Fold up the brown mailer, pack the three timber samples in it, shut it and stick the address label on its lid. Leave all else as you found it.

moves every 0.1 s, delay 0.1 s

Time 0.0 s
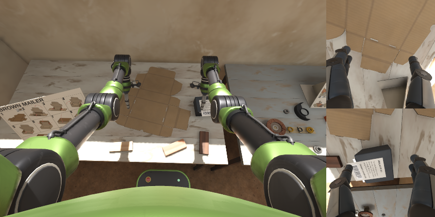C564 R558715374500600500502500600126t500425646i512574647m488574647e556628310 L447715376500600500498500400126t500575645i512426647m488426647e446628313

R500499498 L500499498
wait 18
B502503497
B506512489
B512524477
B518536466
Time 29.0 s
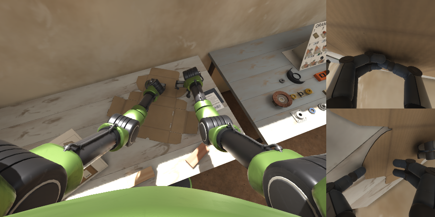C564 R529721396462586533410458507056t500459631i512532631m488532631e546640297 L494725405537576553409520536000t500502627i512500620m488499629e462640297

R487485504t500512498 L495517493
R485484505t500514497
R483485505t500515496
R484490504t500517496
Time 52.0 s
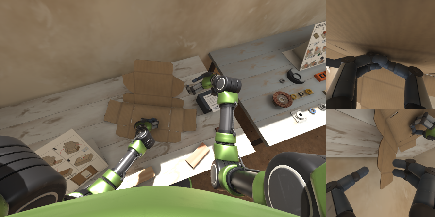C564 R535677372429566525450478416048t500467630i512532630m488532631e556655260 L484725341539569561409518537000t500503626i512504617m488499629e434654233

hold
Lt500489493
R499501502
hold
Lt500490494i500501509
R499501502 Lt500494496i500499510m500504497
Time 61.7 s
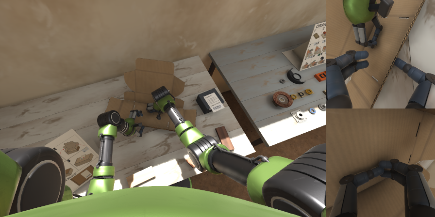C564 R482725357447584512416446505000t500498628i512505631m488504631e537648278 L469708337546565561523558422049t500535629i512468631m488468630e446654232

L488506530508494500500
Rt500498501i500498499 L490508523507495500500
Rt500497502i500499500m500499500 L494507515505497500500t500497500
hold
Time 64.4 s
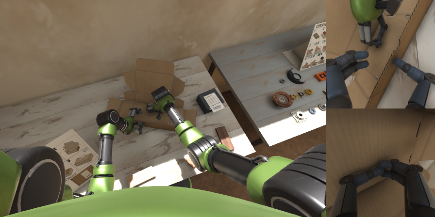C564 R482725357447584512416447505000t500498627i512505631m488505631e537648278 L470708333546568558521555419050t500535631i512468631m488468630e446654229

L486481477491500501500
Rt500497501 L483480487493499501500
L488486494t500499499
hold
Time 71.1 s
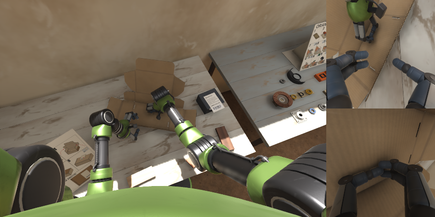C564 R482725357448584512415447505000t500497627i512504630m488504631e537648278 L465702327545573552521548415048t500533629i512468631m488468630e447653228

Rm500500499 L501500501t500498500i500502500m500502500
R502504495 L494493510506506501500t500495500i500505500m500505500
R502493495 L484482524515515503500
R499486495500501506500 L474474537522522505500t500495500i500505500m500505500
R495483497502502505500 L470470543525527507500t500495500i500505500m500505500
R491484498503502503500 L469472544525528509500t500495500i500505500m500505500
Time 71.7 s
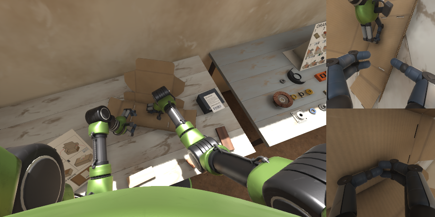C564 R481722355445582512417444506000t500495627i512504630m488504630e538649274 L459695336553564555502564424035t500527629i512474630m488474630e447655234

R489487498504502501500t500500501m500499500 L469474546524529510500t500495500i500505500m500505500
R488488498504503501500 L469477548523530511500t500495500i500505500m500505500
R489489499503503500500i500499500 L469480551522530512500t500495500i500505500m500505500
R489489499503503500500 L470482552521530514500t500495500i500505500m500505500
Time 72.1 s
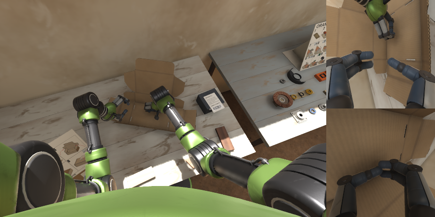C564 R477718355444581517418443506000t500495628i512504630m488504630e538650273 L449687352565556551471580448024t500521629i512480630m488480630e444656251

R489489499503503500500 L471483553519530515500t500495500i500505500m500505500
R489489499503503500500 L471482553518531517500t500495500i500505500m500505500
R489489498503503500500t500501500m500499499 L471481552517531518500t500495500i500505500m500505500
R489489498503502499500 L472480552515531519500t500495500i500505500m500505500
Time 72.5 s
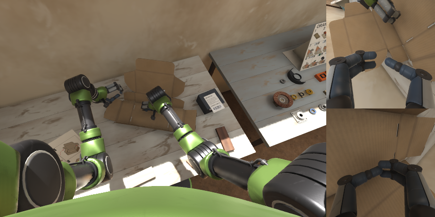C564 R474715354445581521418443507000t500495628i512504631m488504630e537650272 L440683367571558541447581477013t500516629i512485630m488485630e437652271

R489488499503503499500 L472480551514531520500t500495500i500505500m500505500
R489489499503503499500 L473478551512531521500t500495500i500505500m500505500
R489489499503503500500 L473477550511530522500t500495500i500505500m500505500
R491490498503502500500i500499499 L477479543508526520500t500495500i500505500m500505500
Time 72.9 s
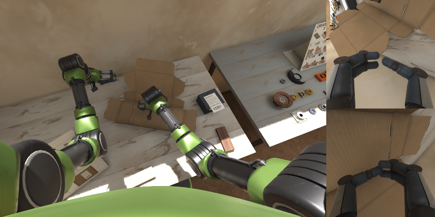C564 R470711354447581526418444508000t500496628i512504631m488504630e536650271 L430676384569568525428568512002t500510629i512491631m488491631e431644290

R493492498 L483483533506520516500t500499500i500501500m500501500
R496495498502501500500 L490489520504512511500t500496497i500504498m500503498
L496493509t500491494i500507496m500507496
Lt500486489i500511493m500511493
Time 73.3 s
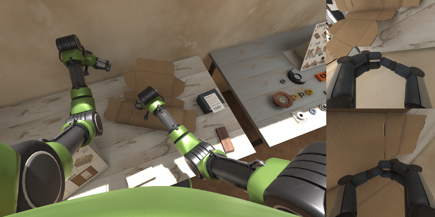C564 R468709354448580529418444508000t500496628i512504630m488504630e535650270 L424672395561578515422554533000t500506628i512495630m488494630e429638300

R501499499 Lt500489492
L501499499500500500500t500494496i500506497m500506497
Lt500498500i500502500m500502500
Lt500503503i500499502m500499502
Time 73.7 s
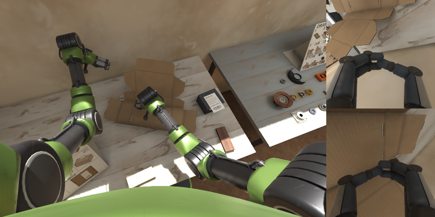C564 R468709354448580529418444508000t500496628i512504630m488504630e535650271 L424671395560579515422553534000t500502626i512497629m488497629e429638300

Li500498501m500498501
Lm500499501
R502499498 L501499497
R503498498 L501498496i500501500
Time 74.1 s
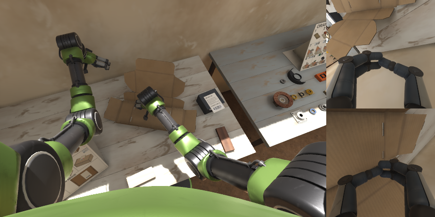C564 R468709354448580529418444508000t500496628i512504630m488504630e535650270 L424671395560579515422553534000t500504628i512495630m488495630e429638300

Li500501500
R502499498 Lm500501499
Lt500499500
hold
hold
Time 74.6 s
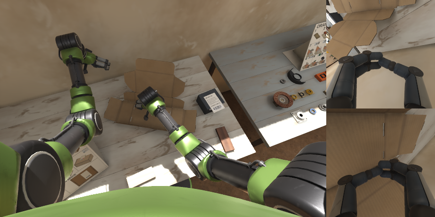C564 R468709354448580529418444508000t500496628i512504630m488504630e536650270 L424671395560579515422553533000t500504628i512495630m488496630e429638300

Lm500501500
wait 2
B500499500
B502490504
B506475510
B510461517
B512454520
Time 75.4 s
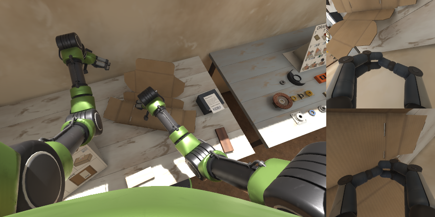C564 R470709354448580529417444507000t500496628i512504630m488504630e541650271 L426671395560578515422553534000t500504628i512495630m488496630e434638300

B511456519
B508467514
B504484507
hold
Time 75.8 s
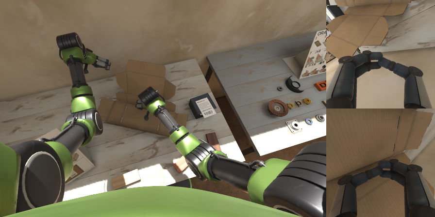C564 R466709353447580529418443508000t500496628i512504630m488504630e532650269 L422670394559579515421552533000t500504628i512495630m488496630e425638299

hold
hold
hold
hold
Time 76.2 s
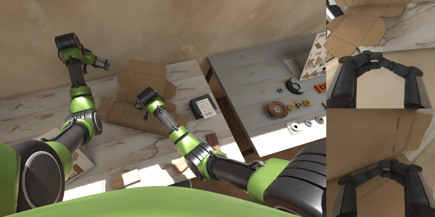C564 R469709354448580529418444507000t500496628i512504630m488504630e538650270 L425671395560578515422553534000t500504628i512495630m488496630e431638300

hold
L502499499
hold
hold
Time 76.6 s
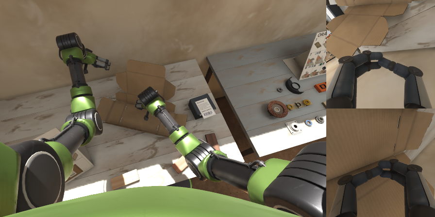C564 R468709354447580529418443508000t500496628i512504630m488504630e535650270 L424671395560579515422553533000t500504628i512495630m488496630e428638299

R499499499
hold
hold
hold
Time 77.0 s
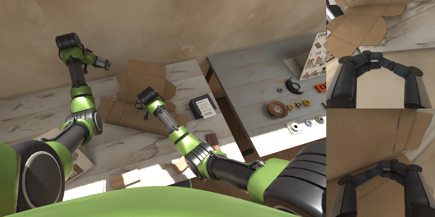C564 R468709354448580529418444508000t500496628i512504630m488504630e536650270 L424671395560579515422553533000t500504628i512495630m488496630e429638300

hold
hold
hold
hold
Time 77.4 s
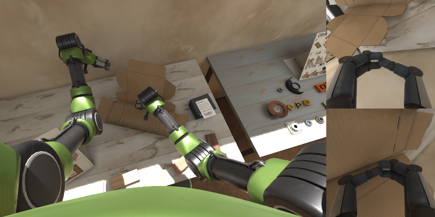C564 R468709354448580529418444508000t500496628i512504630m488504630e536650270 L424671395560579515422553533000t500504628i512495630m488496630e429638300

hold
hold
hold
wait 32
R502519499 L498526501
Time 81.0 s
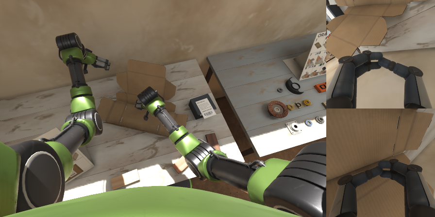C564 R468709354448580529418444508000t500496628i512504630m488504630e536650270 L424671395560579515422553533000t500504628i512495630m488496630e429638300

R502536498499500500500 L495553502
R502544498493500501500 L493576503
R501536499487500503500 L494582504
R501529499488500503500 L499584501500499501500
